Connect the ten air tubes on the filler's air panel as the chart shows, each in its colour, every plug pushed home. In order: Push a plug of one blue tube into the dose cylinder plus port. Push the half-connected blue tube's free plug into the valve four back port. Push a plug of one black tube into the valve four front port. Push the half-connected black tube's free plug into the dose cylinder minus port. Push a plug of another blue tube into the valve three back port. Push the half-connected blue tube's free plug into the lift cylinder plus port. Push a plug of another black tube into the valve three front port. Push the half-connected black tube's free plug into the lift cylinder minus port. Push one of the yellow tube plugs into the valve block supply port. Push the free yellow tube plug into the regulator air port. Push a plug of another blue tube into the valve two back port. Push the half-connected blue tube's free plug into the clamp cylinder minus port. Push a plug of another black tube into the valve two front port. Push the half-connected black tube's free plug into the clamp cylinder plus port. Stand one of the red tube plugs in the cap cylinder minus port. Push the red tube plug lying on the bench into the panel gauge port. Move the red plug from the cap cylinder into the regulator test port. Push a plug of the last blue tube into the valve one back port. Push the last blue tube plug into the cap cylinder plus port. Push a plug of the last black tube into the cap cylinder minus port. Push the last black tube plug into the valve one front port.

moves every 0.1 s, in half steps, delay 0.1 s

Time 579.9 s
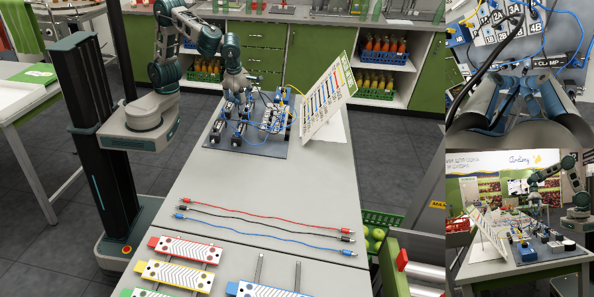C536 R516646531515593533408525469002t500489656i512500656m500510656r490500656e453564544

hold
Rt500505497i491500495
Rm500491495r509500495
hold
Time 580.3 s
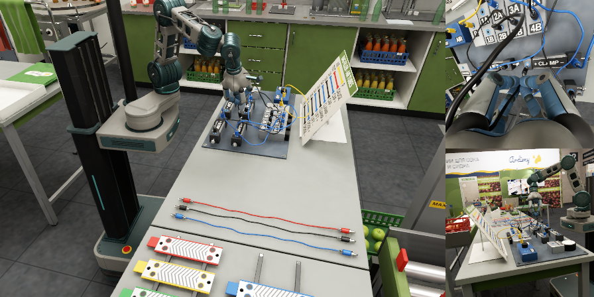C536 R516646531515593533408525469003t500489656i512500656m500510656r490500656e453564544

hold
Rt500506497i490500495m500489494r511500494
Ri489500494
Rt500507497
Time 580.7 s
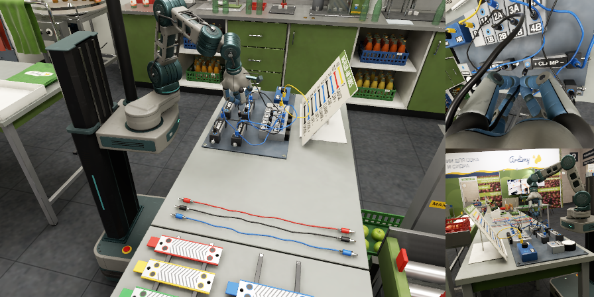C536 R516646531515593533408525469003t500489656i512500656m500510656r490500656e453564544

hold
hold
Rt500506497i490500495
Rt500505497i491500495m500490495r510500495
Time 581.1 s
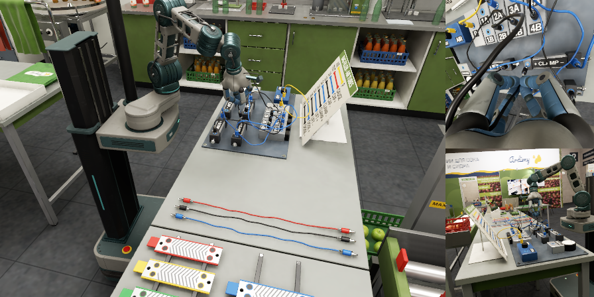C536 R516646531515593533408525469002t500489656i512500656m500510656r490500656e453564544

Rm500491495r509500495
Rt500505498i492500496r508500496
hold
Rt500505497i491500495r509500495
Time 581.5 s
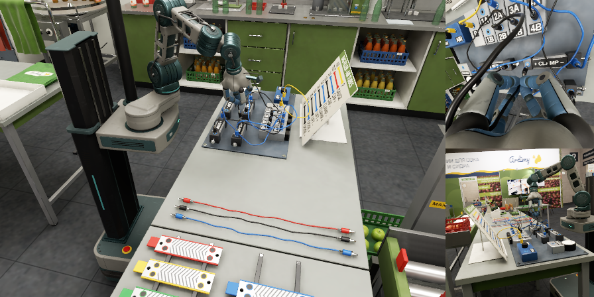C536 R516646531515593533408525469003t500489656i512500656m500510656r490500656e453564544

Rt500505497
Rt500504498i493500496m500492496r508500496
Rt500505498i492500496r509500496
Rt500506497i491500495m500490495r510500495
